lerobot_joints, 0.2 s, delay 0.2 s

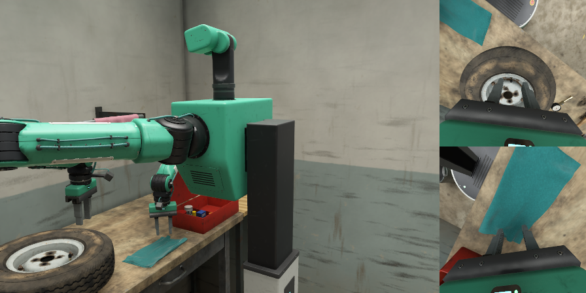R joints 83 17 -124 115 -113 62 -29, 385 -40 59, 0 0 -100, 71 70 0, 41. L joints 107 71 -122 134 -98 74 -93, 406 316 237, 3 0 -100, -40 92 -1, 41. Torso joints 830. Base. Camera -548 971 656, 53 -83 -17, -84 -54 -2
{"right_j1.pos": 83.2, "right_j2.pos": 17.5, "right_j3.pos": -123.8, "right_j4.pos": 115.3, "right_j5.pos": -113.4, "right_j6.pos": 61.5, "right_j7.pos": -28.7, "right_grip.pos": 37, "left_j1.pos": 107.3, "left_j2.pos": 71.0, "left_j3.pos": -121.6, "left_j4.pos": 134.1, "left_j5.pos": -98.4, "left_j6.pos": 74.5, "left_j7.pos": -93.3, "left_grip.pos": 37, "t1.pos": 829.5, "forward.pos": 0.0, "left.pos": 0.0, "turn_left.pos": 0.0}

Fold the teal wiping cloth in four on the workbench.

{"right_j1.pos": 83.8, "right_j2.pos": 9.6, "right_j3.pos": -123.9, "right_j4.pos": 111.7, "right_j5.pos": -110.8, "right_j6.pos": 60.5, "right_j7.pos": -40.0, "right_grip.pos": 37, "left_j1.pos": 110.6, "left_j2.pos": 75.9, "left_j3.pos": -121.0, "left_j4.pos": 132.1, "left_j5.pos": -94.3, "left_j6.pos": 78.2, "left_j7.pos": -99.1, "left_grip.pos": 40, "t1.pos": 828.3, "forward.pos": 0.0, "left.pos": 0.1, "turn_left.pos": 0.0}
